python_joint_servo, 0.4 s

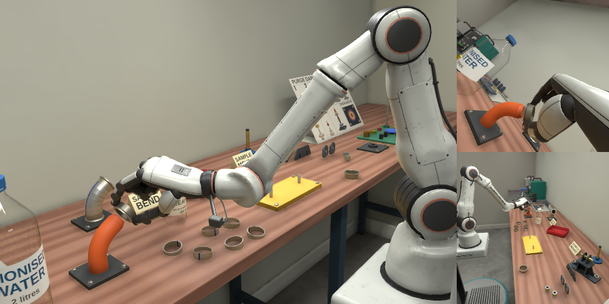R joints -37 9 133 23 -57 2, 597 383 127, 69 32 -65, 50 43 75, 24, tips 21 35 176, 22 98 178, 9 64 89, -15 61 80, -31 59 72. Torso joints 506. Base. Camera -172 864 525, 65 -70 -29, -74 -67 -4
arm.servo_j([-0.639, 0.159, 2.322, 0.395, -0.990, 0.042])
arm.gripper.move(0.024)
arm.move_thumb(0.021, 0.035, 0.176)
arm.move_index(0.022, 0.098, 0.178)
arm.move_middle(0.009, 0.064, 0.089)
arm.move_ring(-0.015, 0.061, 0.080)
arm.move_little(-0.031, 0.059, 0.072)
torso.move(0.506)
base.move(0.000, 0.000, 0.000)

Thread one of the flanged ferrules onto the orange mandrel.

arm.servo_j([-0.641, 0.168, 2.316, 0.399, -0.998, 0.047])
arm.gripper.move(0.010)
arm.move_thumb(0.022, 0.048, 0.174)
arm.move_index(0.023, 0.085, 0.176)
arm.move_middle(0.009, 0.063, 0.089)
arm.move_ring(-0.015, 0.061, 0.079)
arm.move_little(-0.030, 0.059, 0.073)
